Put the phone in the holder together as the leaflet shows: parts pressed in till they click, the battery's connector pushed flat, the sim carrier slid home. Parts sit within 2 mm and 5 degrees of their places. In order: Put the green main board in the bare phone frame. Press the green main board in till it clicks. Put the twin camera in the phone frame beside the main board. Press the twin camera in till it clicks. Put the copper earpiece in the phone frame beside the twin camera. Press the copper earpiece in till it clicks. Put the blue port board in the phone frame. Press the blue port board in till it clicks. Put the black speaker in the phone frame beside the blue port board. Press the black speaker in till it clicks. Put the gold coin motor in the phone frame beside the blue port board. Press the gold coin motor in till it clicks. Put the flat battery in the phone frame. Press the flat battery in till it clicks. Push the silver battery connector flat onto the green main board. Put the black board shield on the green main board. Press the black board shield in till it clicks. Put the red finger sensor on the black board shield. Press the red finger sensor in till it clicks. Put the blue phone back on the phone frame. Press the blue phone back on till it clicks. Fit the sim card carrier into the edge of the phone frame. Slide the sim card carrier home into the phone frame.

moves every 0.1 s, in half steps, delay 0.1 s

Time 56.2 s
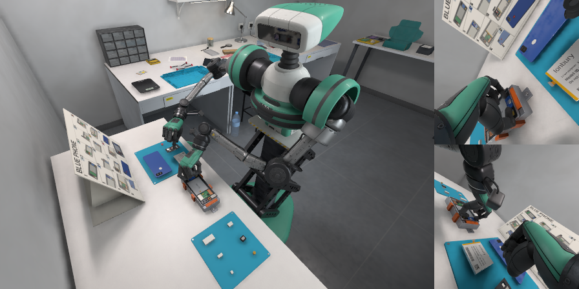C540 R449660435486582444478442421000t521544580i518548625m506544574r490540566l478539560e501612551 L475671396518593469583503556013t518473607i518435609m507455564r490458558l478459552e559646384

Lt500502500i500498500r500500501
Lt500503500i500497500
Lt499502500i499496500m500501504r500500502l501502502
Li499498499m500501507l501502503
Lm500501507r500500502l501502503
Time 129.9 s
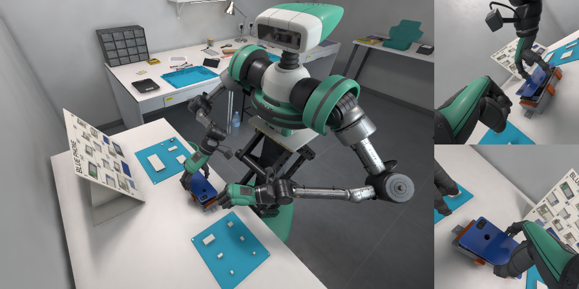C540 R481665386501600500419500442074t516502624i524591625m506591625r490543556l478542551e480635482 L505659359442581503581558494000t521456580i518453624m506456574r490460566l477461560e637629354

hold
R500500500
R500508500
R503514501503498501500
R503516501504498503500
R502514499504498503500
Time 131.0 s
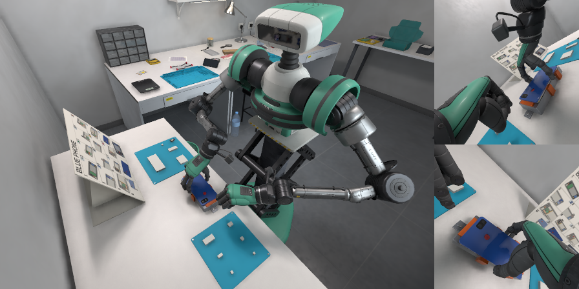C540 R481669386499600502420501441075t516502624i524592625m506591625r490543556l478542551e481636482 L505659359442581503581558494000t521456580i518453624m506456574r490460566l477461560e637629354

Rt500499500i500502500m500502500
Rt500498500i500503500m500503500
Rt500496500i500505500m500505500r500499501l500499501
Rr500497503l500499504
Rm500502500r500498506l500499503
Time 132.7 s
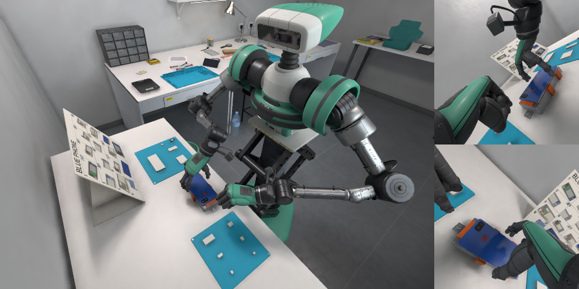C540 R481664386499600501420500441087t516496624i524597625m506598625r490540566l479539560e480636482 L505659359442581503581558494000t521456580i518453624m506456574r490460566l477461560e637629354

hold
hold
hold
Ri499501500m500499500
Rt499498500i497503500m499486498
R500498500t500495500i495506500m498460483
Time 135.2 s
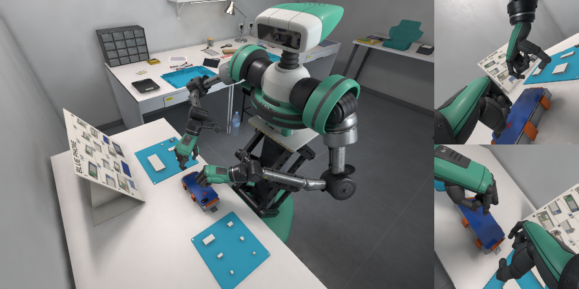C540 R471661408500600500453500412030t516516608i516578609m506544575r490540566l479539560e475623514 L485661383442581502581558495000t521456580i518453624m506456574r490460566l477461560e615654376

R473504561497466499500t501510500i501488500
R471506562499464498500t500503498i501494498m500500498r500500499l500500499
R470504560499464498500t499494500i500499500m500500499r500499500l501500500
R470502560498464496500t500498500i500498500
R471502562498464496500m500500501r500500501
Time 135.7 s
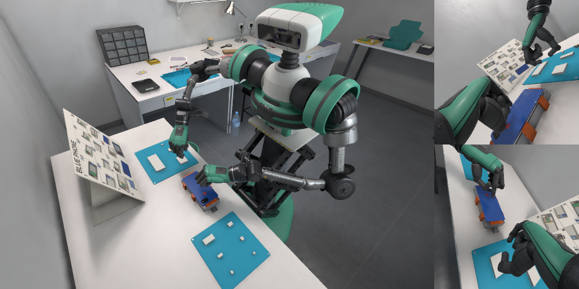C540 R462662426502600498486498401016t516524606i517567607m506544573r490540566l479539559e479605535 L485661383441581502581559495000t521456580i518453624m506456574r490460566l477461560e615654376

R473502561498464496500t501504500
R472504559499464498500t500505500 L500500500
R472506559499464498500t501509497i502492497m500500499r500500499l500500499
R473506561496464497500t502518492i504483491m500500497r500500497l500500497
R472506559496464497500t500499501i500500501m500500501r499500500l499500500
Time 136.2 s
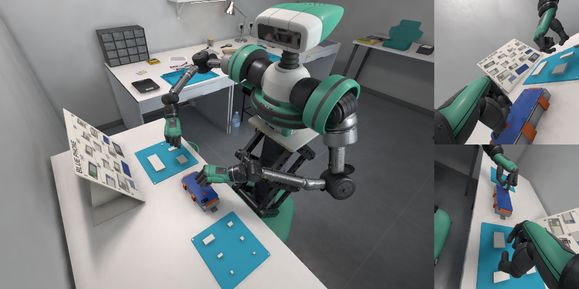C540 R454663442504600497519497402004t518533605i519559606m506544573r490540566l479539559e481598540 L485661383441581502581559495000t521456580i518453624m506456574r490460566l477461560e615654376

R472510559499464498500i497508504r500500501l500500501
R470512560499464498500t499491504m500500502
R470514560499464498500i498504501
R470516560499464498500i499501500
R473514556499466498500
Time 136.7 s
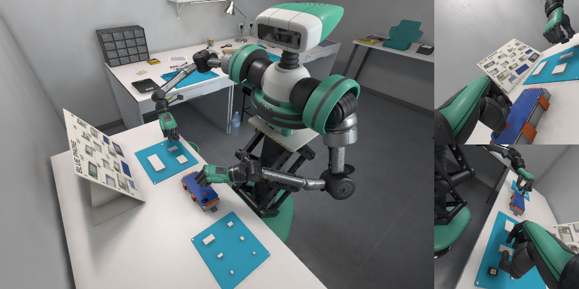C540 R446666459506600497549494413009t517530606i518564608m506544575r490540566l479539559e481600539 L485661383441581502581559495000t521456580i518453624m506456574r490460566l477461560e615654376

R484508535499478498500
R495502512500492500500
hold
hold
hold
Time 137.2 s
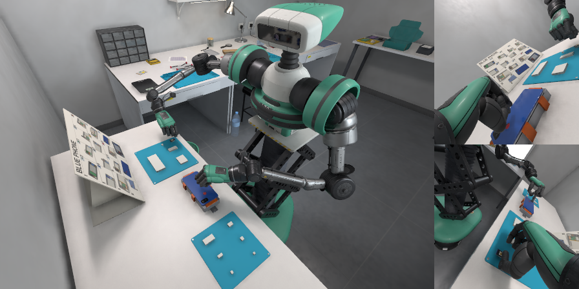C540 R443668465507600497560493421009t517530606i518564608m506544575r490540566l479539559e480602538 L485661383441581502581559495000t521456580i518453624m506456574r490460566l477461560e615654377

hold
hold
L499520498
L498538496503502501500
L498540496
L499530498502500499500
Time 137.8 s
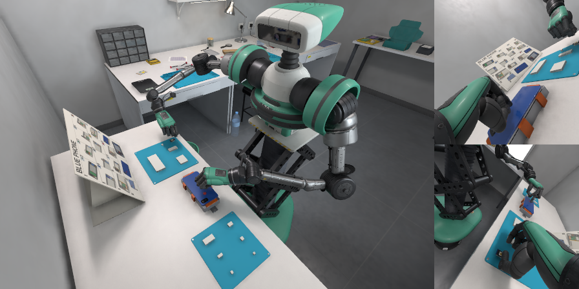C540 R443668465507600497560493420009t517530606i518564608m506544575r490540566l479539559e480602538 L485667383441581503581559495000t521456580i518453624m506456574r490460566l477461560e616653375

L500528500
L500536500
L500546500
R496506497 L497554499i500502499
R492526497500502500500 L496554500
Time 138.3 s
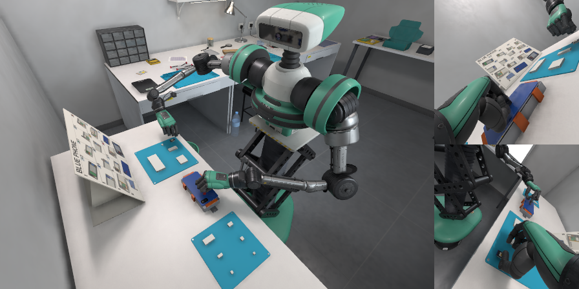C540 R444667465507600497560494420009t517530606i518564608m506544575r490540566l479539559e480602538 L485669383439579503579561495000t521456580i517449626m506456574r490460566l477461560e617653376

R495504498500500500500 L495504498500500500500i500504499
L494502496
Li501505499
Li500504499
Li500503499
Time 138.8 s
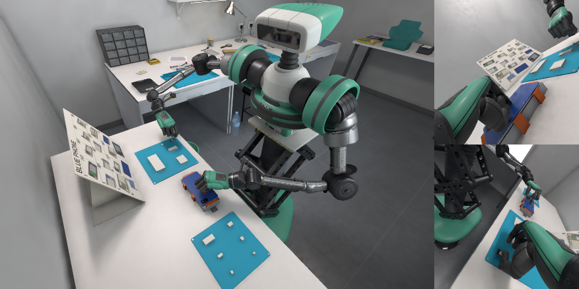C540 R443668465507600497560494420009t517530606i518564608m506544575r490540566l479539559e480602538 L484668383438578504578562495000t521456580i517452625m506456574r490460566l477461560e617653375

hold
R496516497502502499500 L512494492501496493500
R495536498502504499500 L532478484500490487500
R497540499502504499500 L557476471499480489500
R500530500 L579486460498474496500i500499500
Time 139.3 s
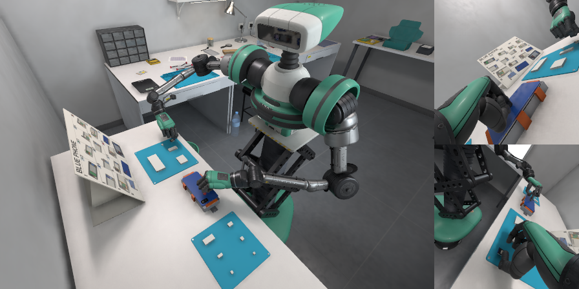C540 R442673465507600498559494419009t517530606i518564608m506544575r490540566l479539559e480605537 L489666380442582500582558499000t521456580i518454624m506456574r490460566l477461560e622653380

R502518499 L589498455500470500500i500498501
R503510501 L592502451500468500500i500498501
L591504449500468500500
R500502500t500501500i500499500 L591504449500468500500
Rt500505500i500495500 L590504448498468501500
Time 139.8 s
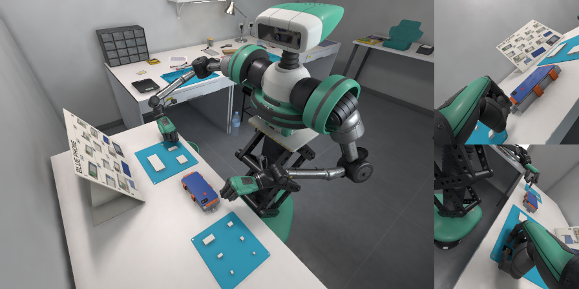C540 R443676465507600498558494419009t517530606i518564608m506544575r490540566l479539559e480606536 L511665368445582486580557520000t521456580i518453624m506456574r490460566l477461560e640647394

L588504449498468501500
Ri500495500 L564502463500478500500
Rt500502500i500495500 L528500484499490498500
Ri500495500 L504500496
Rt500502500i500495500
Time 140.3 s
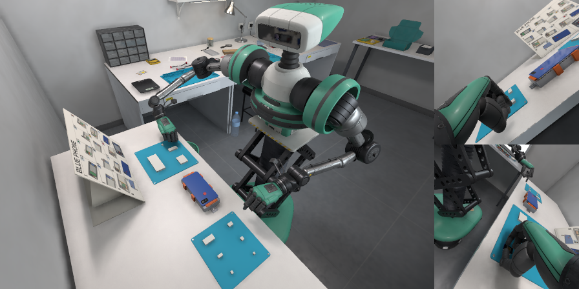C540 R443677465507600498558494419000t517535607i518557608m506544574r490540566l479539559e480606536 L529666357449582475574557536000t521456580i518452624m506456574r490460566l477461560e650639409

Rt500503500i501495500
Rt500499500i500499500
Rt500501498i500499498m500500499r500500499l500500499
Ri500499498m500500497r500500497l500500497
Rt501503499i501497499
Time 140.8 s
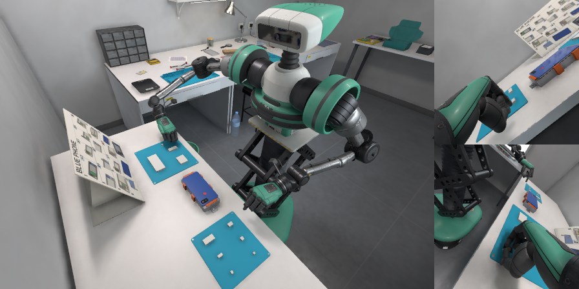C540 R442677465507600498558494419000t517536606i519553607m506544574r490540566l479539559e480606536 L529666357449582474574557536000t521456580i518452624m506456574r490460566l477461560e650639410

Rm500500497r500500497l500500497
Rt500502501i500499501m500500502r500500503l500500503
Rt500504500m500500503
Rt500505500
Rt500501500 L502500499
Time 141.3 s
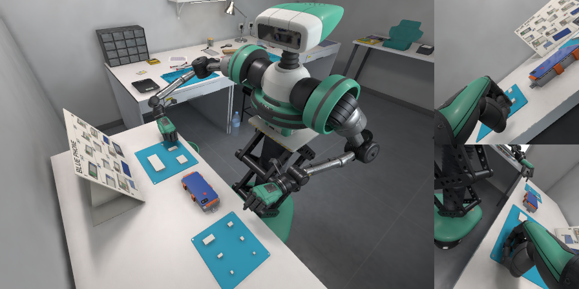C540 R442677465507600498558494419000t517539607i519551607m506543574r490540566l479539559e480606536 L529666357449582474574557536000t521456580i518452624m506456574r490460566l477461560e650639410

R501500497t500502498i500497499m500500499r500501499l500500499
Rt501504497i501495498m500500497r500500497l501500497
Rm500500497
Rm500500497r500500497l501500497
R498500501t501508496i501493496m500500497r500500497
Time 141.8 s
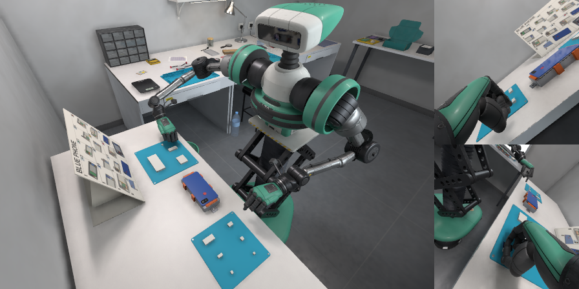C540 R443677464507600498558494419000t517540606i520550607m506544571r490540564l479539557e480606536 L529666357449582474574557536000t521456580i518452624m506456574r490460566l477461560e650639410

R497500504t503518488i503485488m500500497r500500497l500500498
R496500504t505526479i506478479m500500497r500500497l500501498
R496500504t506528476i507476477m500500497l500501498
R496500504t506528476m500500497r499501498l500501498
R496500504m500500497r499501498l500501498
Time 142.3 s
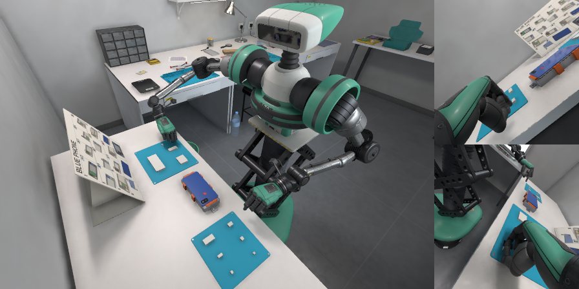C540 R442677465507600498558494419000t517541606i519550607m506544567r491540560l479540554e480606536 L529666357449582474574557536000t521456580i518452624m506456574r490460566l477461560e650639410

R496498504t505525480i506478480m500501498
R499494503t504523483i505480483r500501499l500501499
R500488500t504521483i505482484m500501500
R503476496t503512491i503491491m500500502r500500502l501500501
R504466496t501497498i500506498m500499504r500499506l500499503
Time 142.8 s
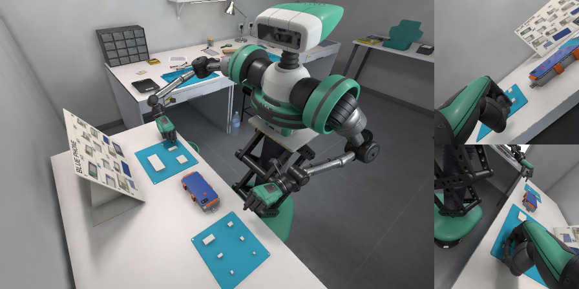C540 R441675466507600498558494419000t517541606i519550607m507545564r490541557l478542552e480605536 L529666357449582474574557536000t521456580i518452624m506456574r490460566l477461560e650639410

R508460494t500487500i499514501m500499508r500499505l501498506
R507462492i499514502m500500505l500499503
R504476496i499509502m500500506r500500502l500500502
R502492499r500500502l500500502
Ri499500500r500500502
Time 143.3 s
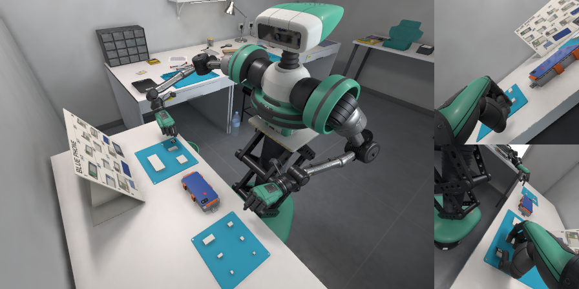C540 R443667464507600498558494419010t517529606i518565608m507544572r490540563l479540557e480602538 L529666357449582474574557536000t521456580i518452624m506456574r490460566l477461560e650639410

Rt500500501r500500502
Ri500499500l500499501
Rt500501500
Rt500502500i500498500
Ri500499500
Rt500501500
hold
Rt501500500i500501501
Rt517508503i499512506m499498507r500500502
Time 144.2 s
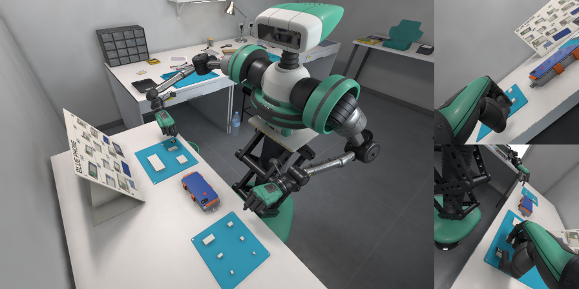C540 R443667464507600498558494419008t517531606i518564608m507543574r490540566l478539559e480602538 L529666357449582474574557536000t521456580i518452624m506456574r490460566l477461560e650639410

Rt538525498i500539510m498515537r499503524l500499509
Rt544542486i502561499m497563550r495536552l495512534
Rt529552473i508557486m499605518r493589538l485552542
Rt500551467i508533484m500586490r494593506l481580514
Rt487533478i506511492m501541480r497562479l484563492
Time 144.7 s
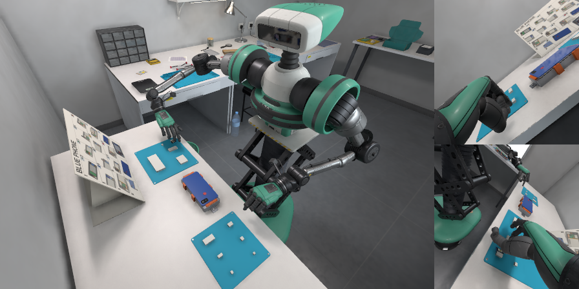C540 R443667464507600498558494419031t568571596i520626611m504607627r485581621l473555597e480602538 L529666357449582474574557536000t521456580i518452624m506456574r490460566l477461560e650639410

Rt491513490i503506494m500511491r500513492l495528486
Rt499497502i497490509m500494505r500499501l500507494
Rt499482511i491458524m499452519r501472514l503492506
Rt489469514i491426525m500409500r505425504l509453514
Rt475459506i497423509m502412460r507411466l516425489
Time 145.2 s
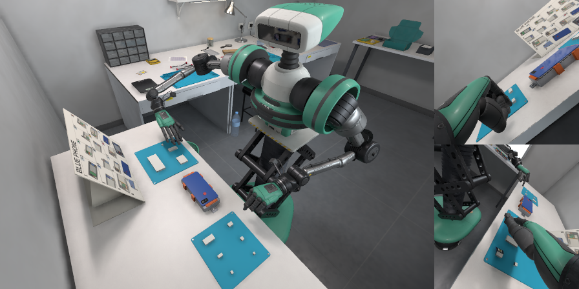C540 R443667464507600498558494419016t557596580i521623615m504631619r483628611l460616591e480602538 L529666357449582474574557536000t521456580i518452624m506456574r490460566l477461560e650639410

Rt468460495i500452498m503451453r505441450l514438463
Rt477473494i501482496l513474460
Rt489488497i500498499m501497492
Rt493497496m500500495r500500494l501500493
R500500500496500497500t497499498i500501500
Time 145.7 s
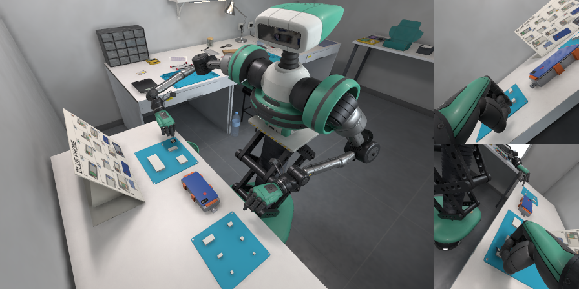C540 R442667464507600498558494419000t525545584i517548625m506543578r490540570l477538562e480602538 L529666357449582474574557536000t521456580i518452624m506456574r490460566l477461560e650639410

R501506497485502492500t497500498
R501510497472504485500t499500498
R501510497469504482500t499501498i500502501
R501512497467506483500i500502501
R501514497467506483500
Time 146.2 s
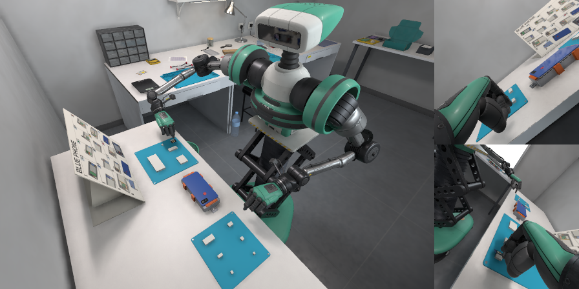C540 R443668463516597481555476420000t521543581i518546624m506544574r490540566l478538560e481604538 L529666357449582474574557536000t521456580i518452624m506456574r490460566l477461560e650639410

R502516499472504485500
R500518500481502489500
R501520497488502495500
R501516497
R502512499499500498500
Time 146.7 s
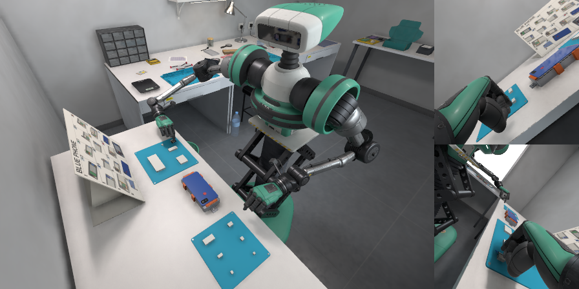C540 R443672462525588460549453427000t521544580i518548625m506544574r490540566l478538560e482611536 L529666357449582474574557536000t521456580i518452624m506456574r490460566l477461560e650639410

R502508499e496498496
R504506498e497496499
R505502497
R511502495
R511498495
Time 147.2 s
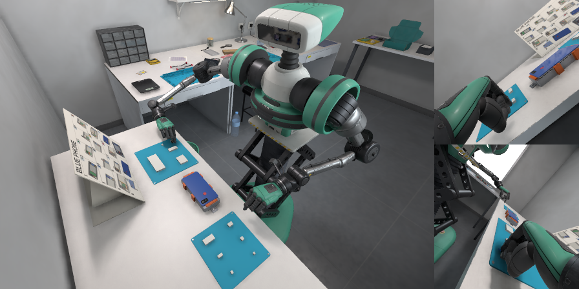C540 R444675462526588460548452427000t521544580i518548625m506544574r490540566l478538560e482612535 L529667357449582474574557536000t521456580i518452624m506456574r490460566l477461560e650639410

R511498495
R511500495
R509500495
hold
R502496499501500502500
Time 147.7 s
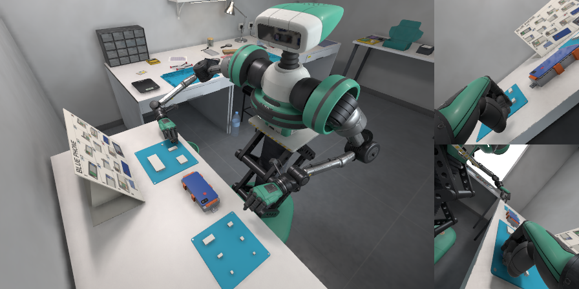C540 R447675460526588460548452427000t521544580i518548625m506544574r490540566l478538560e482611537 L529666357449582474574557536000t521456580i518452624m506456574r490460566l477461560e650639410

R502486499504500504500
R502478499511498508500
R503478501521498514500
R504484500527498518500
R506488499528498520500
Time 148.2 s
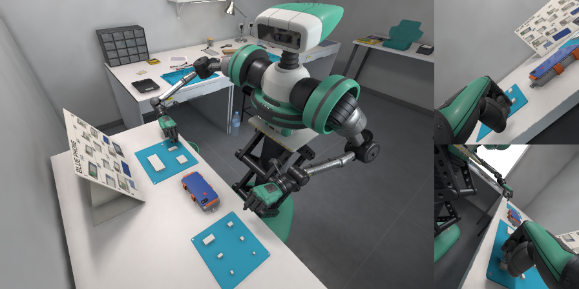C540 R447672460520592468552462423000t521544580i518548625m506544574r490540566l478538560e482606539 L529666357449582474574557536000t521456580i518452624m506456574r490460566l477461560e650639410

R505490497528498520500
R504490498528496520500
R504492498524496517500
R502494499514500511500
hold
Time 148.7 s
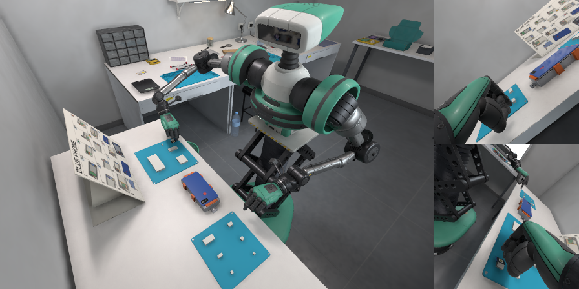C540 R448669461504600492558491419000t521544580i518548625m506544574r490540566l478538560e482600541 L529666357449582474574557536000t521456580i518452624m506456574r490460566l477461560e650639410

R500500500500500500500
hold
R500500500
hold
hold
R492502506489500492500
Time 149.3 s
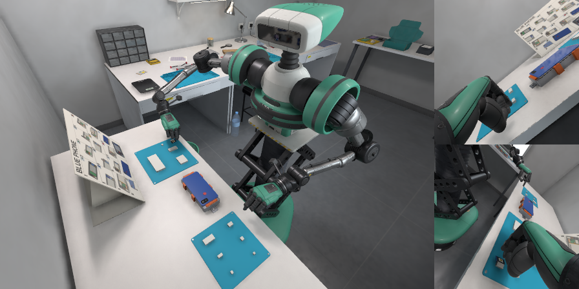C540 R448669461503600494557494418000t521544580i518548625m506544574r490540566l478538560e482599541 L529666357449582474574557536000t521456580i518452624m506456574r490460566l477461560e650639410

R482502514478502484500
R477504516474504480500
R474504515473504482500
R475504513473504482500
R479506513476502483500
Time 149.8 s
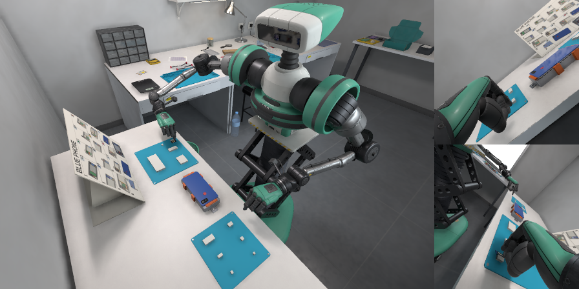C540 R443670464516595474553470421000t521544580i518548625m506544574r490540566l478538560e482603540 L529666357449582474574557536000t521456580i518452624m506456574r490460566l477461560e650639410

R488504508486500489500
R496502502494500496500
R500498500
hold
hold
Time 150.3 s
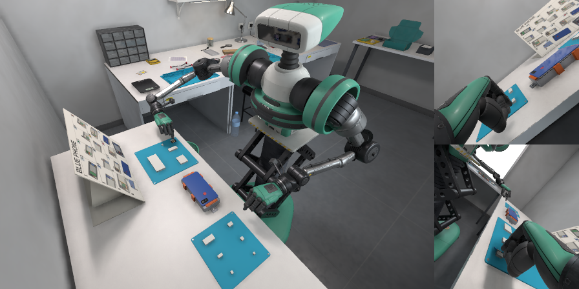C540 R441670465522591465550458424000t521544580i518548625m506544574r490540566l478538560e482608537 L529666357449582474574557536000t521456580i518452624m506456574r490460566l477461560e650639410

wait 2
R498506501
R497510504
R497510504
R498508501
R503506496
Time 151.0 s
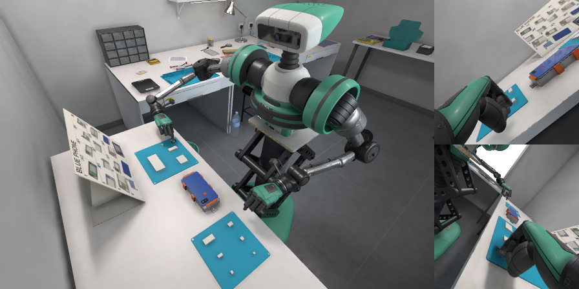C540 R441672465522591465550459424000t521544580i518548625m506544574r490540566l478538560e482609537 L529666357449582474574557536000t521456580i518452624m506456574r490460566l477461560e650639410

R506504495
R508502494
R508502494
R508504494
R506506495
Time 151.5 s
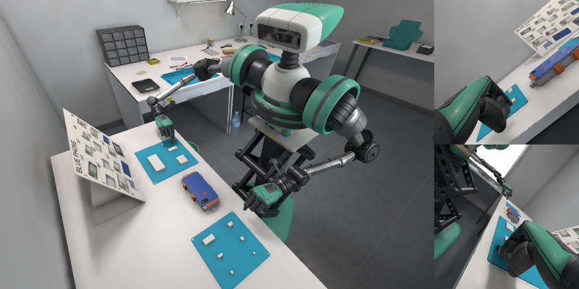C540 R442673464522591465550459424000t521544580i518548625m506544574r490540566l478538560e482609537 L529666357449582474574557536000t521456580i518452624m506456574r490460566l477461560e650639410

R507506496
R509506495
R509504495
R509500495
R511500495
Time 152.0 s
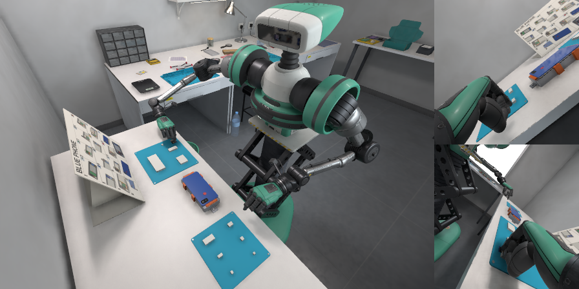C540 R444675463522591465550459424000t521544580i518548625m506544574r490540566l478538560e482610537 L529666357449582474574557536000t521456580i518452624m506456574r490460566l477461560e650639410

R511500495i499500500
R507500496
R502498499
R502490499504500503500i500499500
R502480499509500504500
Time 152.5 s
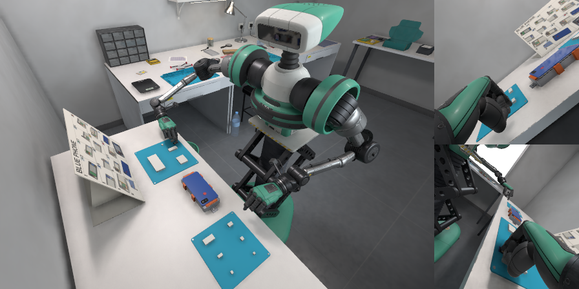C540 R446674462522591465550459424000t521544580i517548625m506544574r490540566l478538560e483608538 L529666357449582474574557536000t521456580i518452624m506456574r490460566l477461560e650639410

R504478498516498510500
R505482497522498516500
R507486496524498517500i500501500
R507488496524498517500
R507488496524496517500
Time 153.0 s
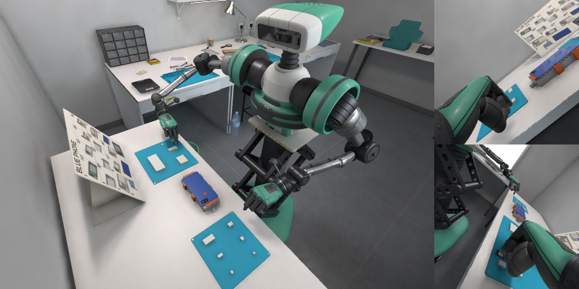C540 R447670462513597480554476419000t521544580i517547624m506544574r490540566l478538560e483602541 L529666357449582474574557536000t521456580i518452624m506456574r490460566l477461560e650639410

R505488497524496517500i500498500
R504494500514498511500
R502498499i500499500
Ri500501501
hold
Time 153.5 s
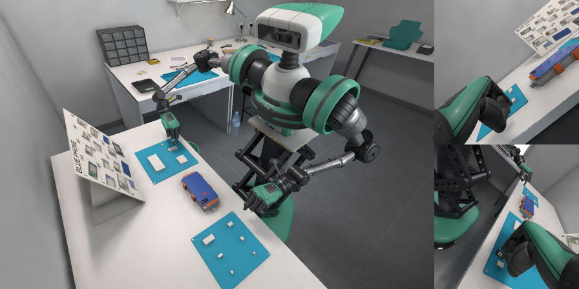C540 R448668462502600496558495418000t521544580i517547624m506544574r490540566l478538560e482599541 L529666357449582474574557536000t521456580i518452624m506456574r490460566l477461560e650639410

hold
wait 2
Rt500500502i499504501
Rt499499516i497518504
Rt497482537i497539504
Rt495454540i498550500
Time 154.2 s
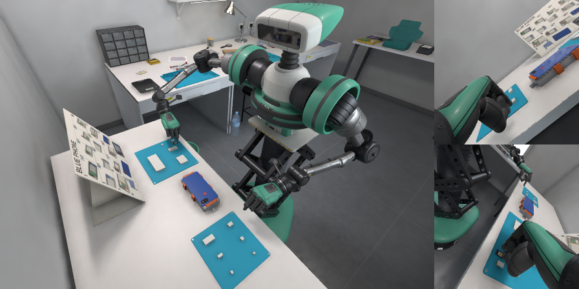C540 R448668461502600495558495418000t520544591i516557627m506544574r490540566l478538560e482599541 L529666357449582474574557536000t521456580i518452624m506456574r490460566l477461560e650639410

Rt496450524i500541495l501501500
Rt498463505
Rt499483498
hold
hold
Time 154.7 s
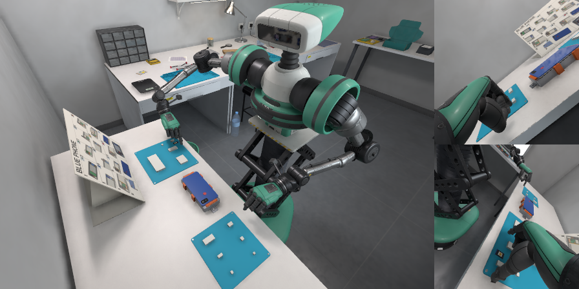C540 R448668461502600495558495418069t515489623i515601625m506544574r490540566l478539560e482599541 L529666357449582474574557536000t521456580i518452624m506456574r490460566l477461560e650639410

hold
hold
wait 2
R498500501504510498500t500507501i500499500
R496500502504522496500t500513501i500494500
R496500502504526494500t500514500i500491500
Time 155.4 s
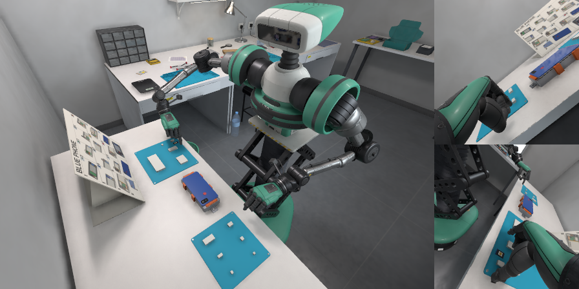C540 R447669462503600497553496416064t515492624i515598626m506544574r490540566l478539560e483599541 L529666357449582474574557536000t521456580i518452624m506456574r490460566l477461560e650639410

R496500500504522494500t500513495i500492499
R497500499503514496500t500513488i500491490
Rt500511484i500489484
Rt501509488i501490484
Rt501511494i501490492
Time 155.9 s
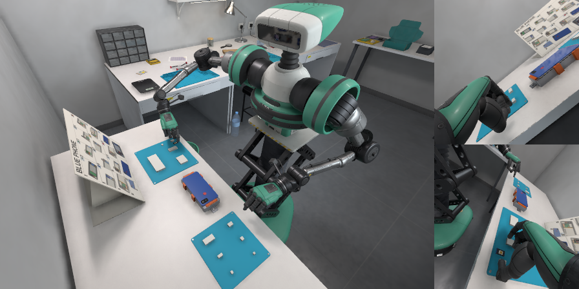C540 R447669462506600498541496409031t516516608i516579610m506544574r490540566l478539560e483597542 L529666357449582474574557536000t521456580i518452624m506456574r490460566l477461560e650639410

Rt501510498i501490497
Rt501511499i501490499
Rt500502499i500497498
Rt501508496i502490495m500500498r500500498l501500498
Rt500496500i501496500m500499500r501500500l501500500
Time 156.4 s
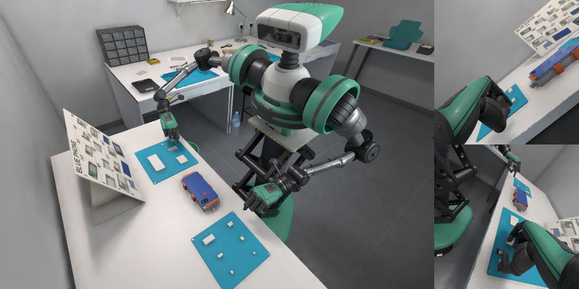C540 R447669462506600498541496409012t517528605i518566606m506544573r490540566l479539559e483597542 L529666357449582474574557536000t521456580i518452624m506456574r490460566l477461560e650639410

Rt500500501i500498502m500500501r500500501
Rt500500502r500500501l500500501
hold
R500504500500498500500t500503499i500495499m500500497r500500497l500500497
R502526499497492499500t500501500i500499500m500500501r500500499l500499500
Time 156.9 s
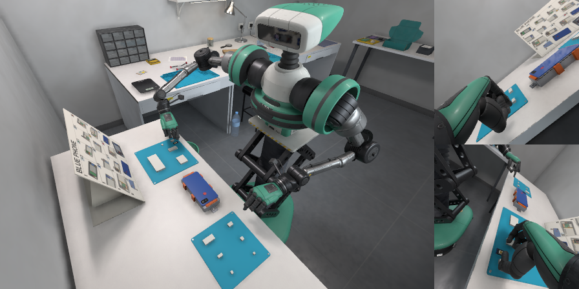C540 R447669462506600498541496409010t517529606i518564608m506544574r490540566l479539560e483597542 L529666357449582474574557536000t521456580i518452624m506456574r490460566l477461560e650639410

R502548499497486499500i500501500m500500501r500500501l500500501e492530484
R502546499498488501500
R499530498
R500518500
R500508500
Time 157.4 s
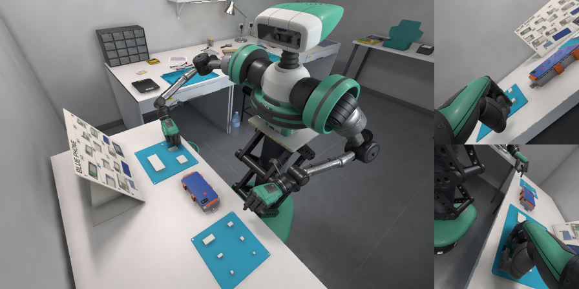C540 R447678462506600497548495413009t517530606i518564607m506544574r490540566l478539560e482602540 L529667357449582474574557536000t521456580i518452624m506456574r490460566l477461560e650639410

R500502500
hold
Rt500503500i500498500
Rt500505500i500496500
Ri500495500
Ri501495500
Ri501495500
